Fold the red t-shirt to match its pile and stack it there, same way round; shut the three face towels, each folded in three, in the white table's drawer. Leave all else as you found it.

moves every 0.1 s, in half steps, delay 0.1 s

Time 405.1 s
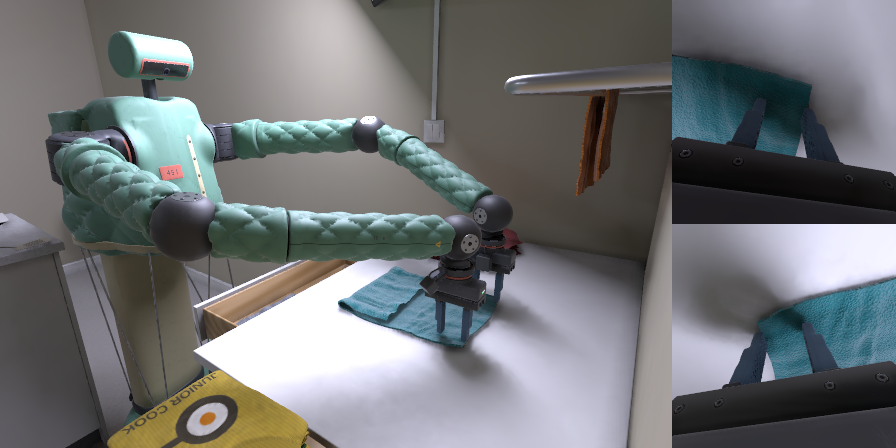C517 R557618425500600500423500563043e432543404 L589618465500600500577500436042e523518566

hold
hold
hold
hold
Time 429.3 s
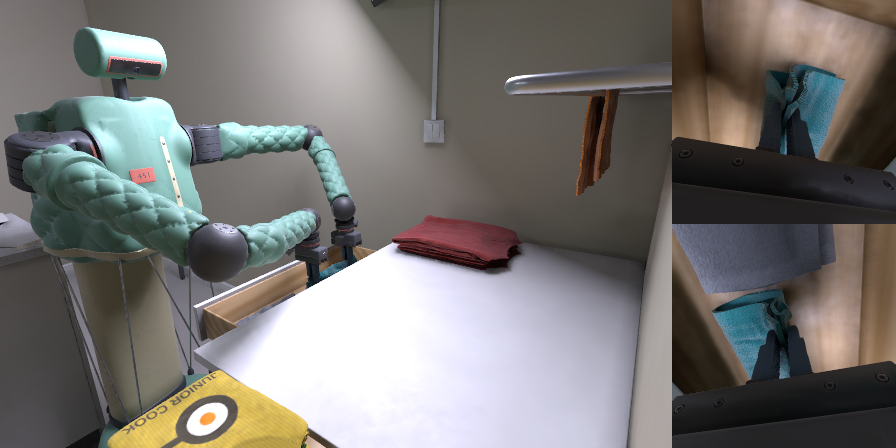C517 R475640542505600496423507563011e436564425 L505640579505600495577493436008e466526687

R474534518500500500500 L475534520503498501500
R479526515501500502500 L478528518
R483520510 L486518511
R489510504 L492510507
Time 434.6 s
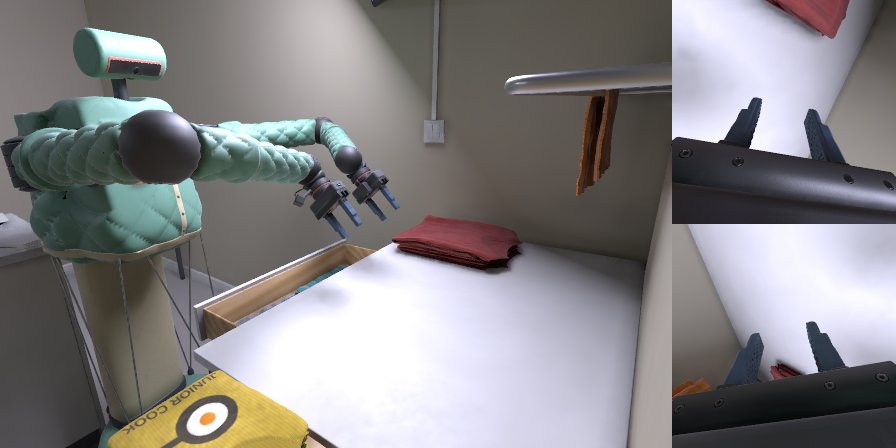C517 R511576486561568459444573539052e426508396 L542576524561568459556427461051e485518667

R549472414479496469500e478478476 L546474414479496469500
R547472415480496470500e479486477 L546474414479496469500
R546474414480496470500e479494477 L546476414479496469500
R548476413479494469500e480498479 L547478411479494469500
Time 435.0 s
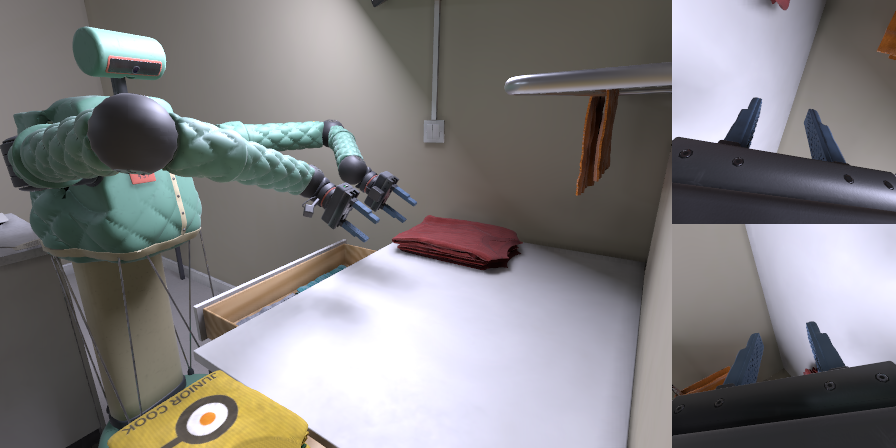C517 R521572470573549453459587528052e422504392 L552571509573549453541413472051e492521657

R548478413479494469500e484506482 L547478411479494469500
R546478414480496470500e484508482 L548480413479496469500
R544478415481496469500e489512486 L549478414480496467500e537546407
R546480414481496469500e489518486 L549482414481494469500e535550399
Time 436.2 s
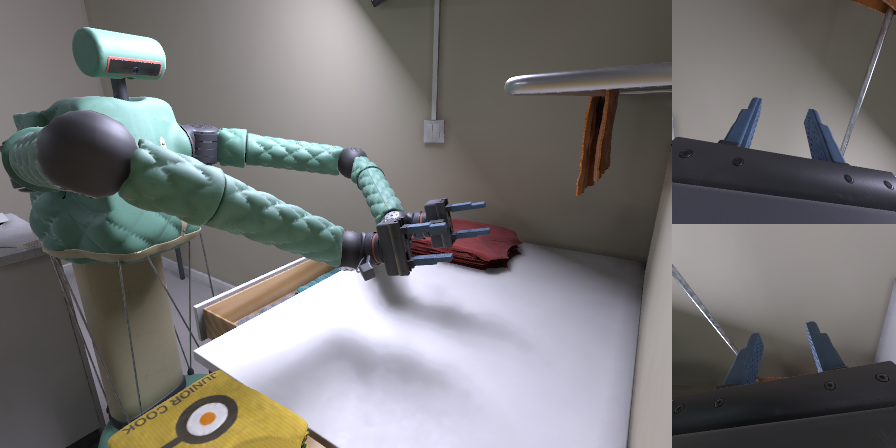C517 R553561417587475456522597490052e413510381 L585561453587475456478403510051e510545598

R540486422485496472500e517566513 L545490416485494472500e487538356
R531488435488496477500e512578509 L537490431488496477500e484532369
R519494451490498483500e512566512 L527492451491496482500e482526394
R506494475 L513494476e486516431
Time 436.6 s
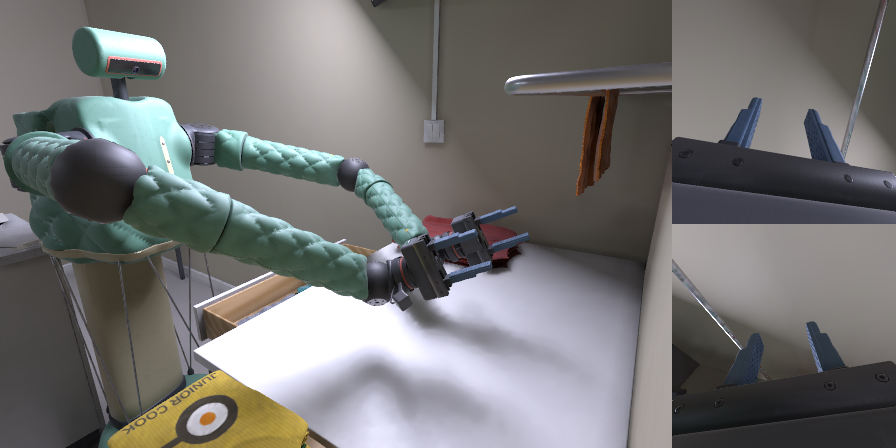C517 R562559401581454463542589482052e414519382 L596559436581454463458411519051e510551573

R500494496498500497500 L502496492498500497500
R497494502
L498498504
hold
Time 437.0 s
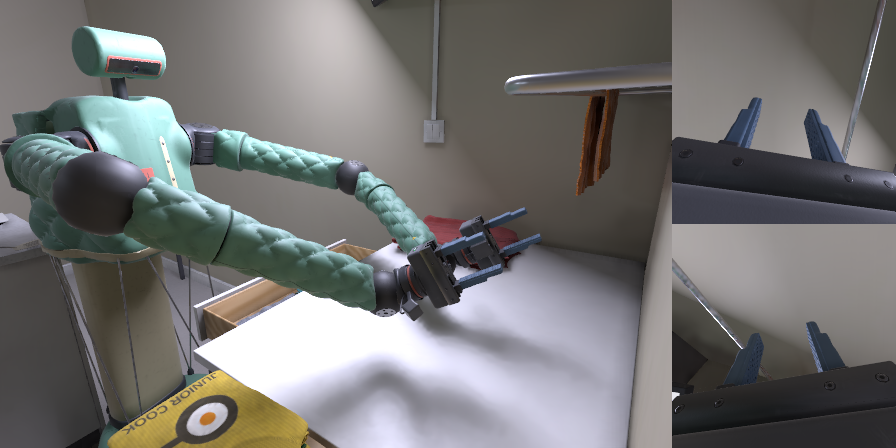C517 R563559397579450465546587479052e414522382 L597558432579450464454414521051e509552567

hold
hold
L498498501
hold
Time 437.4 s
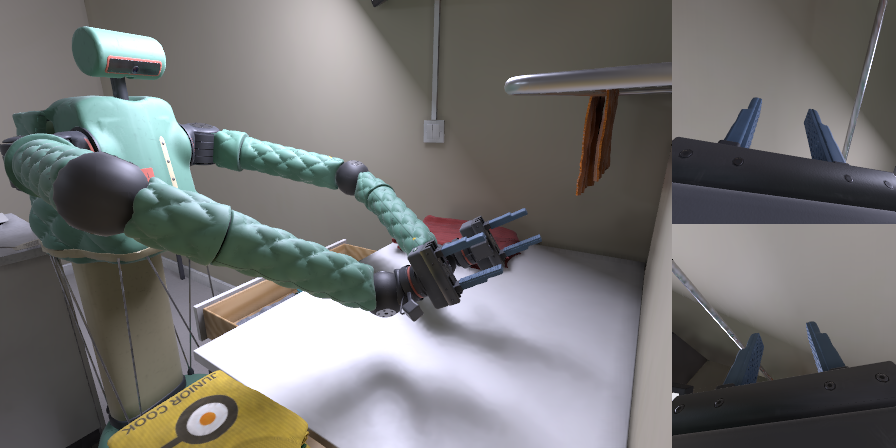C517 R563559397579450464545587479052e414522382 L598559432579450464454413520051e509552567

hold
hold
hold
B502506501
B505515503
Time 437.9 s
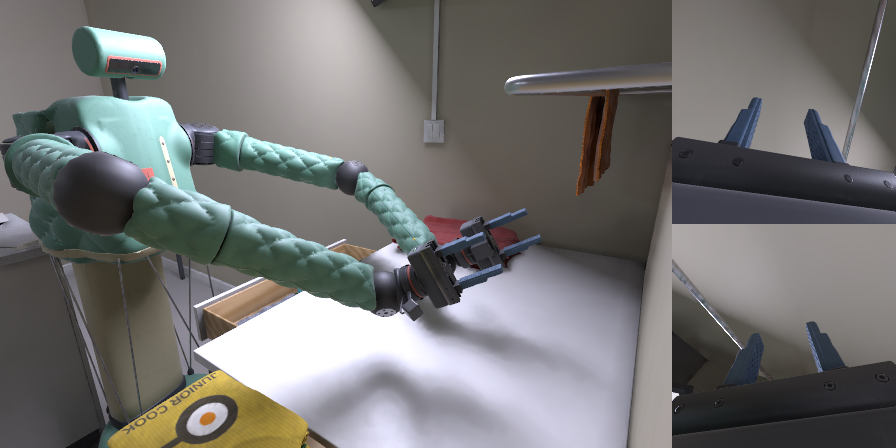C517 R563559397579450464545587479052e414522382 L598559433579450464454413520051e509552567

B508527505
B511537507
B513545508
B515551509
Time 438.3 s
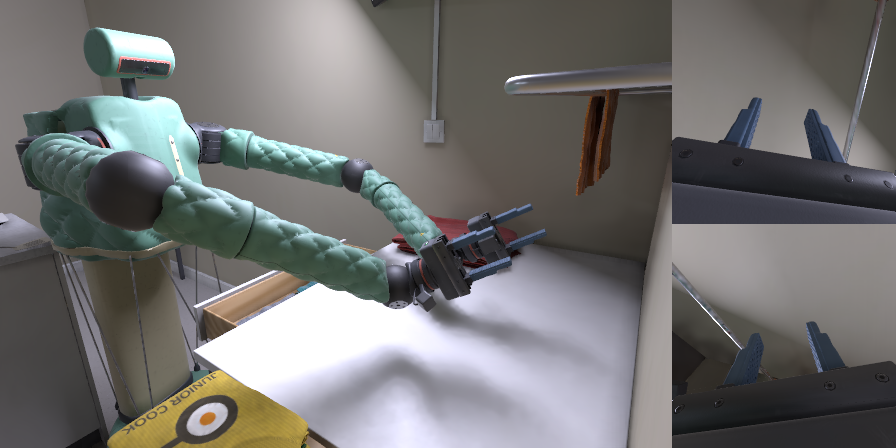C517 R573559407580450466546587480052e425523391 L607559443579450466454413520051e516553577

B517557511
B518560512
B517560512
B516557511
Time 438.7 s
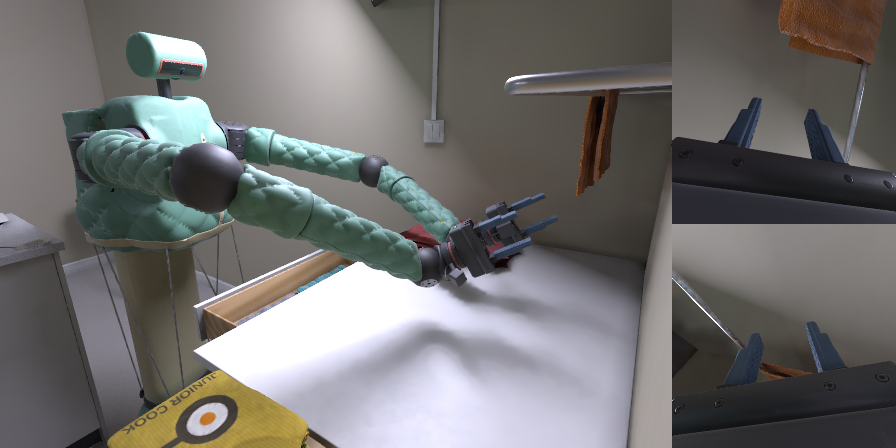C517 R594559432581450468546587482052e446522410 L627559468580450468453413518051e532552599

B516554511
B514547510
B511538508
B508527505
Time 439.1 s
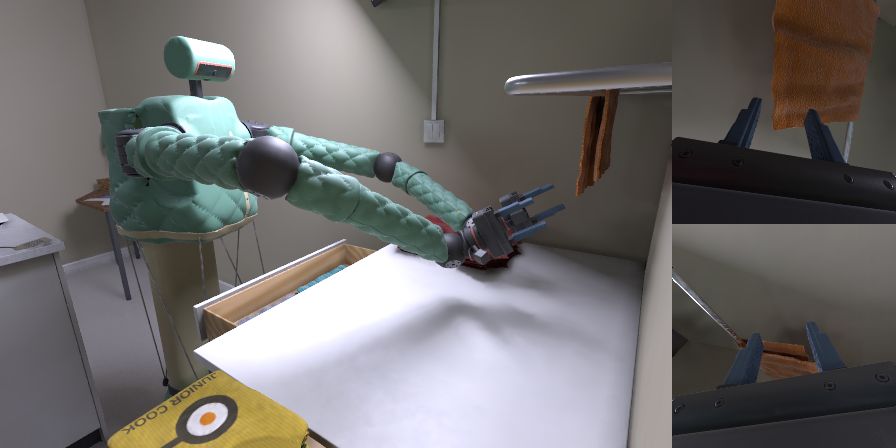C517 R614559457582450470547587483052e466522430 L645559495581450470453413517051e546552621

B505517504
hold
hold
hold
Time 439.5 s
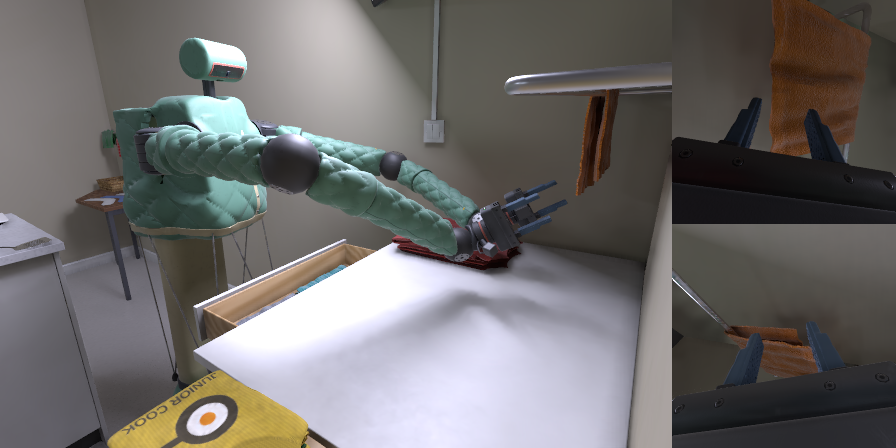C517 R620559465582450471547587483052e472522436 L652559503582450471453413517051e551552629

hold
hold
R508498509500502500500 L508498509500502500500
R517496516499504498500 L517496516500504500500
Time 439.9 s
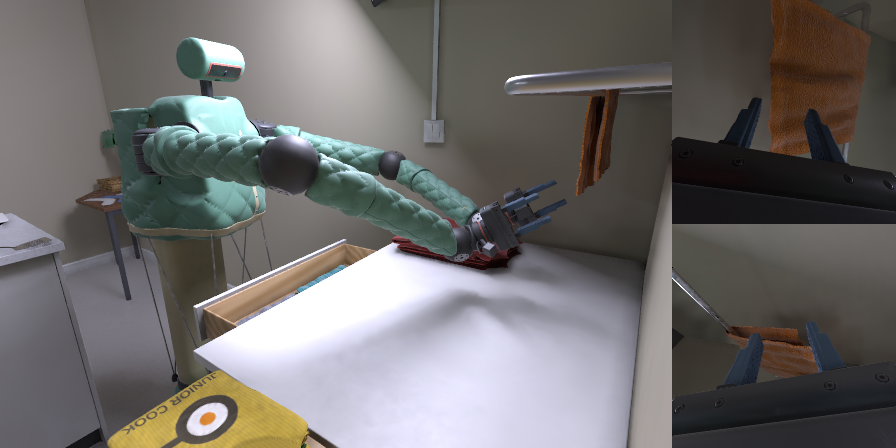C517 R620559465582450471547587483052e473522437 L651559503582450471453413516051e551552629

R530496526499506498500 L530494526499506498500
R540496535499508498500 L539496533499508498500
R544498539499510498500e552536574 L542498535499510498500
R545498540499510498500e553536580 L544496539499510498500
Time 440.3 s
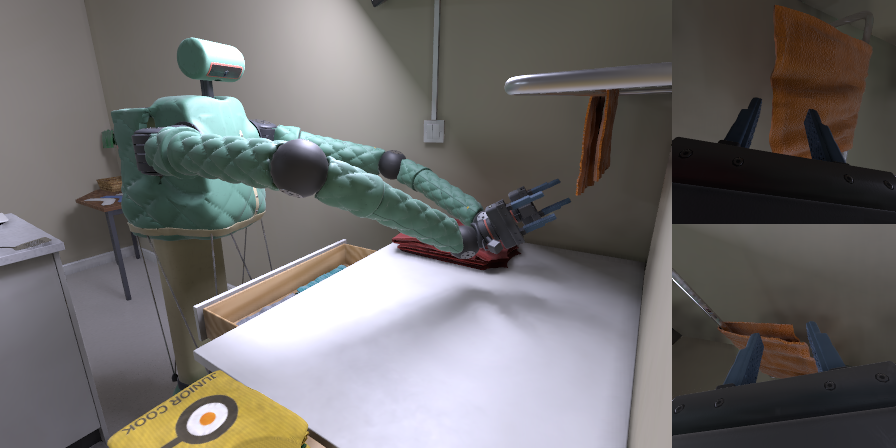C517 R626559470580449468547586481052e478526444 L657559508580449468453414519051e551552632

R545494540499510498500e552540583 L544494539498508497500
R542494538500508496500e548548583 L543492537498508497500
R543492537499508494500e549550592 L542492535499508494500
R541492533497508495500e544548592 L542490535499508494500
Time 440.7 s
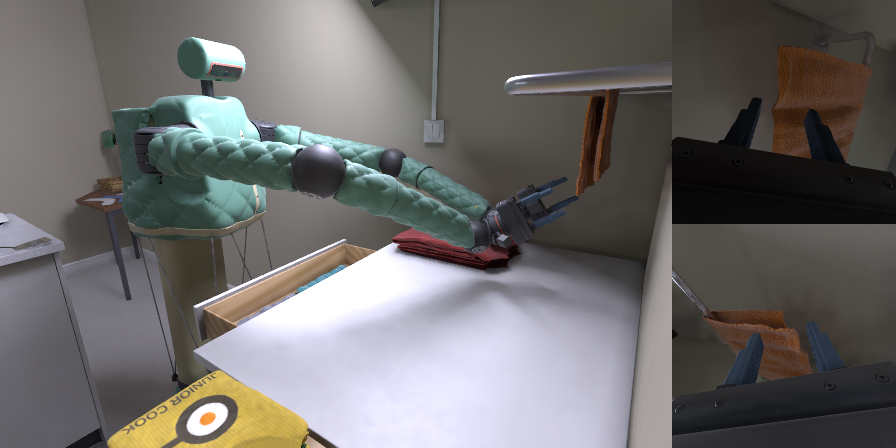C517 R636559478577447464547585477052e487530457 L667559516577447464453415523051e552550634

R535490530498508497500e538544587 L534490529498508497500
R521492520498506497500e530538573 L522490522499506498500
R508494509e519532551 L509494511499502498500
R499494503
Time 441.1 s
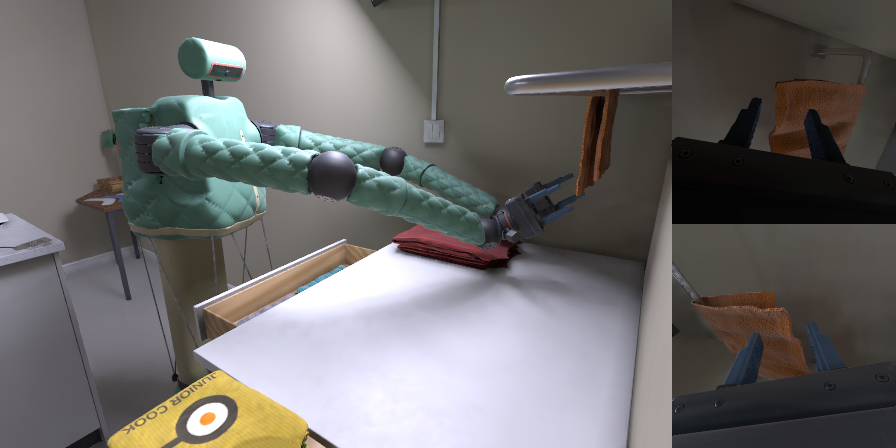C517 R644558485573444460549583473052e493534470 L675558522573444460451417527051e552548634

hold
hold
hold
hold
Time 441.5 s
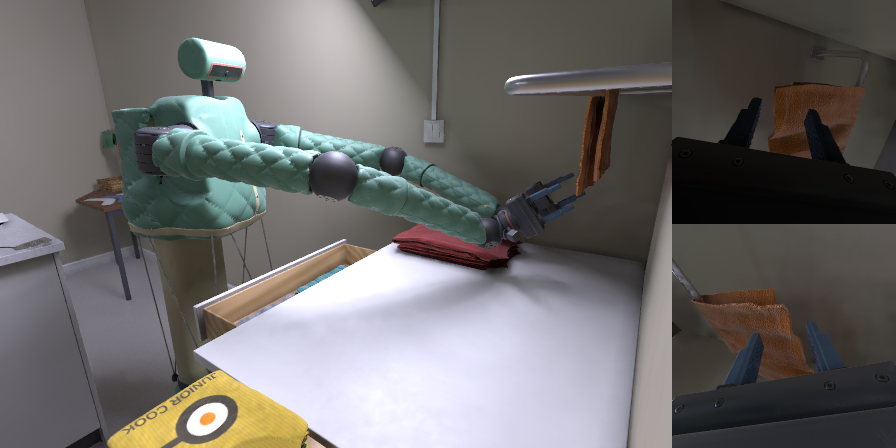C517 R645558485573444460549583473052e493535471 L676558523573444461451417527051e552549634

L496494500
R496496500 L495494503
hold
L496496500
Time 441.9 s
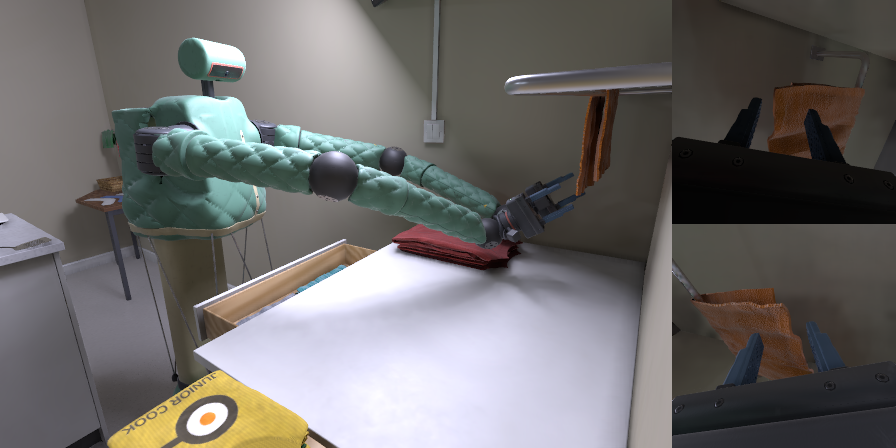C517 R645558485573444461549583473052e493535471 L676558523573444461451417527051e552548634

hold
hold
R501494497 L499494494
R508492493498500497500 L503492489498502497500
R514488489497502495500 L507488481497502495500
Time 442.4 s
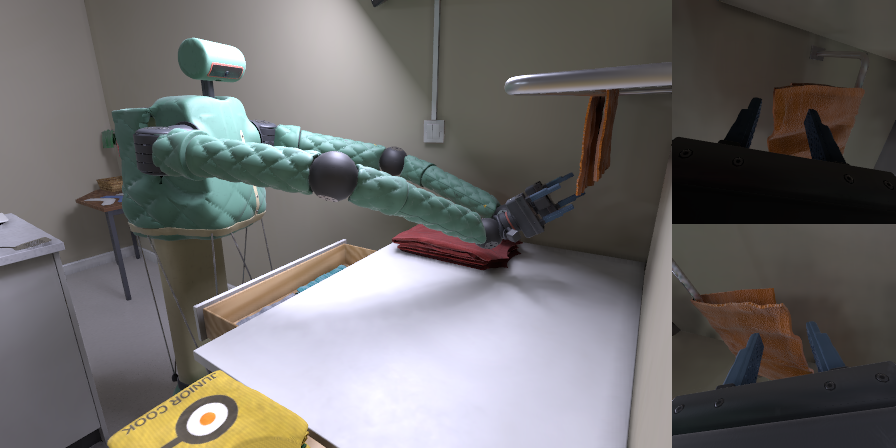C517 R645557485573444461549583473052e494535472 L676557523573444461451417527051e552549632

R517486485496502493500 L511486479498502492500
R515482486498502492500 L510482482498502492500
R511480484499502494500 L510478485497502495500
R509476488497500495500 L509472488497500495500
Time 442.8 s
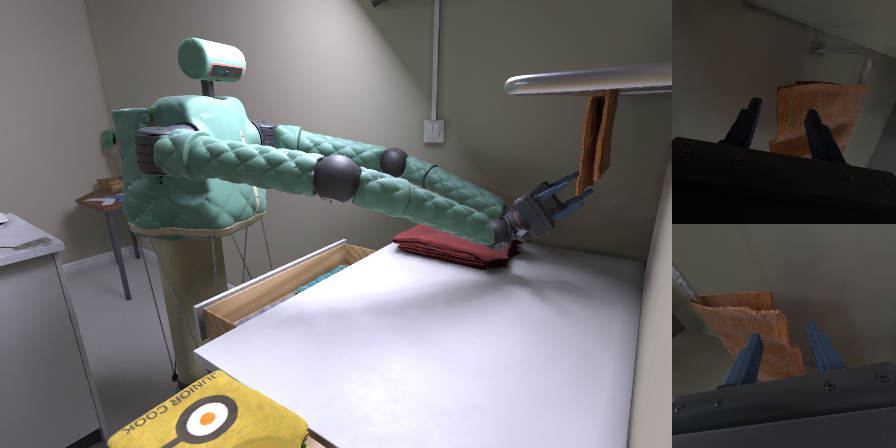C517 R649556482570440461552580470052e495538477 L679556519569440460447420530051e552549625

R506472487497500495500 L507470489497500495500
R504474491497500495500 L504474491497500495500
R501480495498500497500 L501480495
R498488497 L499488498499498498500
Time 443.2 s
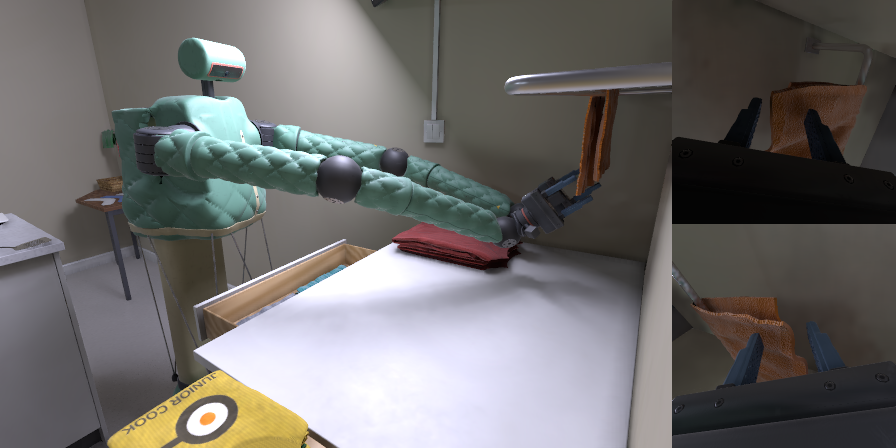C517 R652551480567436462556577469052e497538481 L681551517567436462445423532051e551548618

hold
L495496499
hold
hold
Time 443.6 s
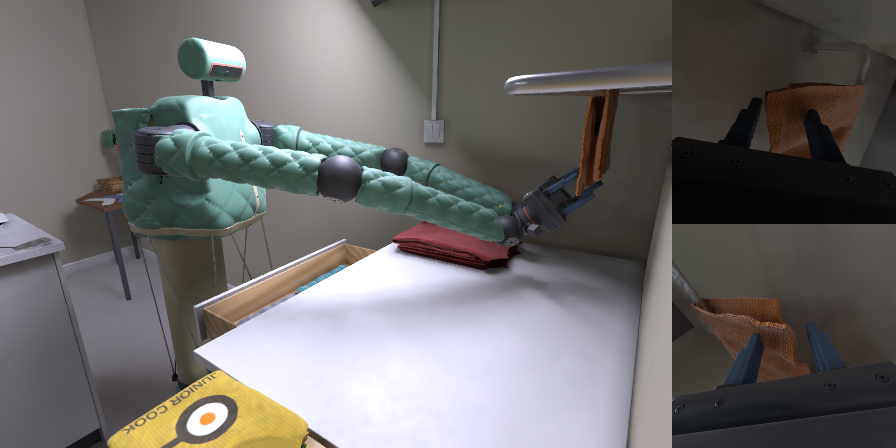C517 R652550480567436462556577468052e497538481 L682550516567436462444423531051e551548617

hold
R496496500500500500493 L493496500500500500493
hold
L496496500
R493496500
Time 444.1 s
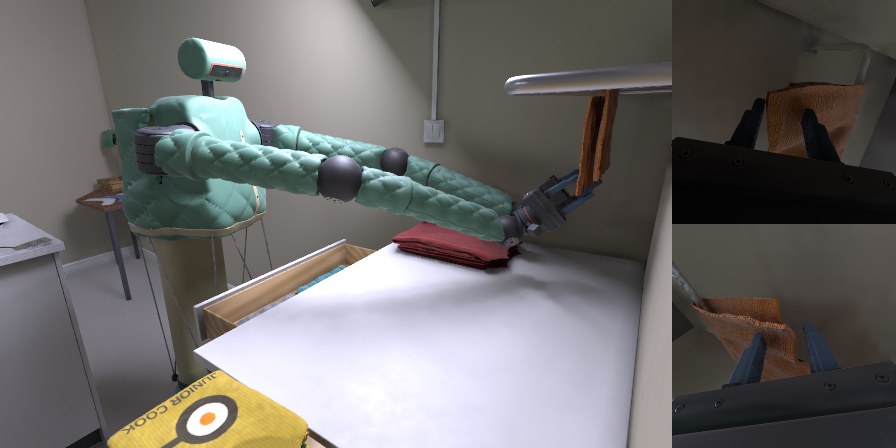C517 R652550480567436462556577468045e497538482 L682550516567436462444423532044e551548617

R493496500500500500492 L496496500500500500493
hold
hold
hold
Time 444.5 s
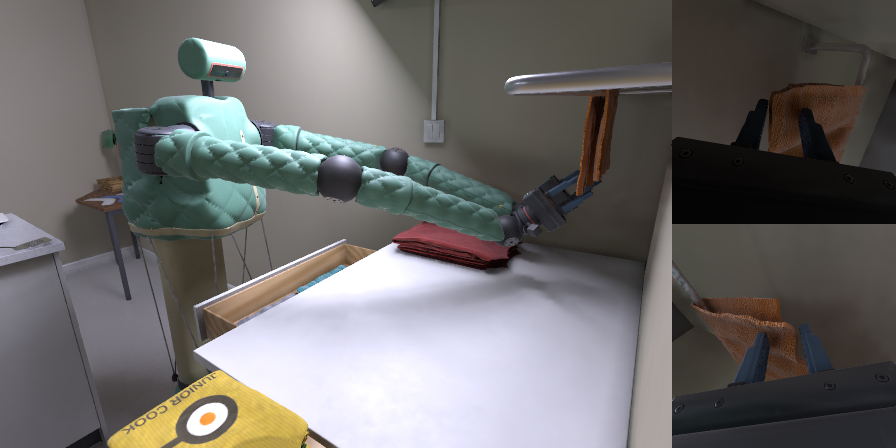C517 R652550480567436462556577468037e497538481 L682550516567436463444423532037e551548617

L493498500
hold
hold
hold
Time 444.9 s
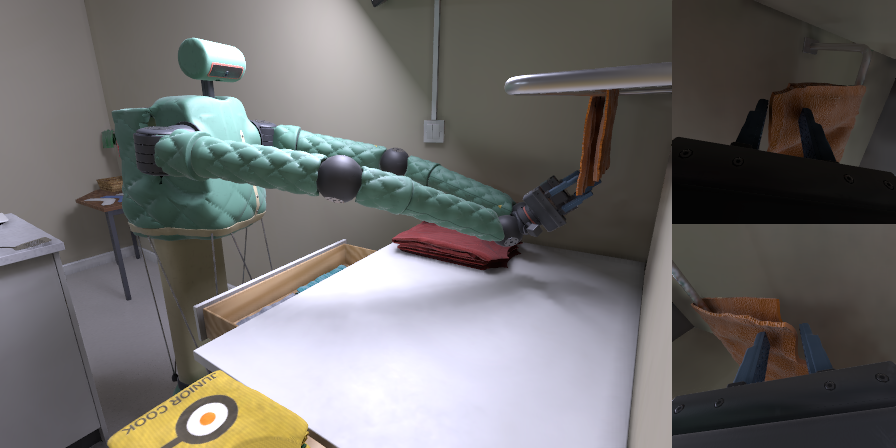C517 R652550480567436462556577468037e497538481 L682550516567436463444423532037e551548617

hold
hold
hold
R495496499
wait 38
R493496500499500498493 L496496500500500500493
hold
R496496500500500500500 L495496499500500500493
L493496500
L493496500500500500497
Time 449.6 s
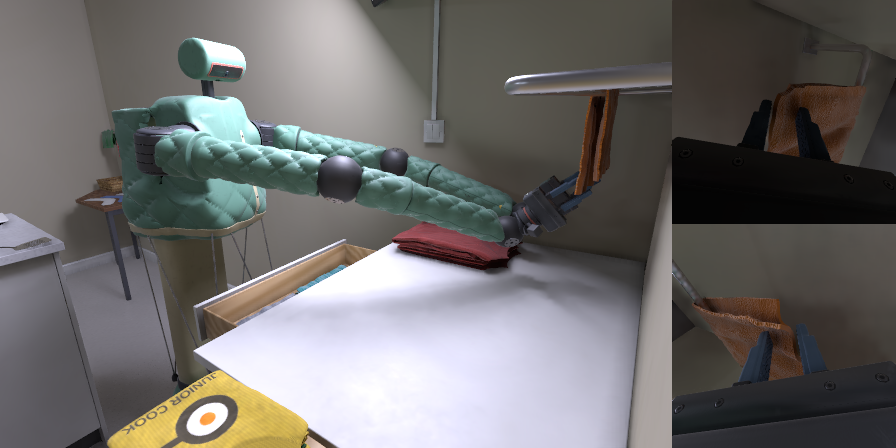C517 R652550480567436462556577468030e497538482 L682550516567436463444423532030e551548617

hold
R493496500500500500492 L496496500500500500495
hold
hold
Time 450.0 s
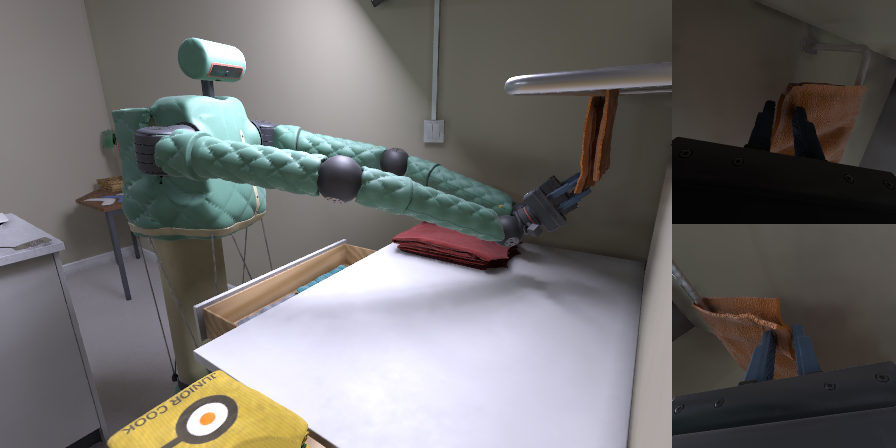C517 R652550480567436462556577468022e497538481 L682550516567436463444423532022e551548617

R495496499
R495496499500500500493 L493496500502500499492
hold
R493496500500500500497
